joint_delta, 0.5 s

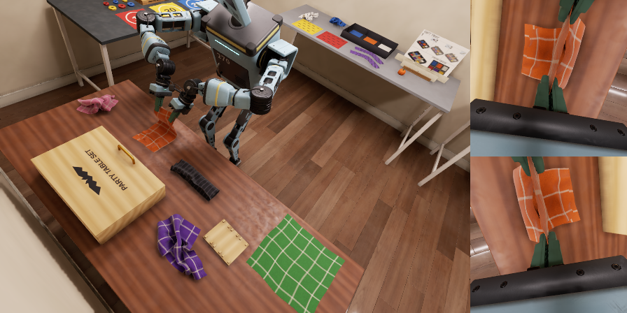R joints 117 28 -101 101 65 -62 -11, 576 -58 110, 43 20 -88, 90 0 44, 2. L joints 118 27 -101 100 66 -61 -11, 577 48 116, 43 -22 -88, -90 0 -44, 3. Torso joints 402. Base. Camera 1183 751 1005, -57 -29 -76, -63 75 19

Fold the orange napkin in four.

R509519490585472475568499 L505522496587469473566497 T498 B536500500
